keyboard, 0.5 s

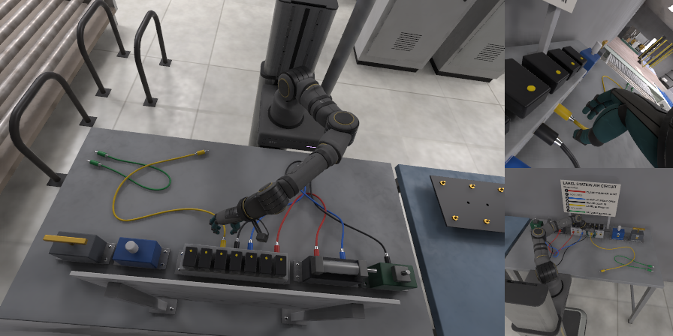R 2 756 238, -2 99 -14, -99 0 12, 29, tips 13 18 105, 20 60 105, 5 60 105. Base. Camera 825, 9 85 52, 99 -11 0

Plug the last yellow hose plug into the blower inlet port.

> a6 r26 w16 q5
